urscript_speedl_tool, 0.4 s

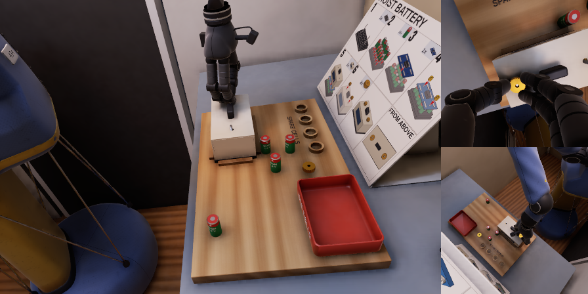R -36 393 681, 0 100 -1, -36 -1 -93, 12, tips 0 -17 176, 15 18 178, -15 17 177. Base. Camera 515, -9 64 76, 99 15 0

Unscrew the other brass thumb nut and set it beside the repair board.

speedl(in_tool([-0.005, 0.003, 0.000, 0.00, 0.00, -1.85]), a=5)
rq_move(255)
set_thumb([0.000, -0.004, 0.002])
set_index([0.000, 0.000, 0.000])
set_middle([0.000, 0.000, 0.000])
set_base([0.000, 0.000, 0.000])
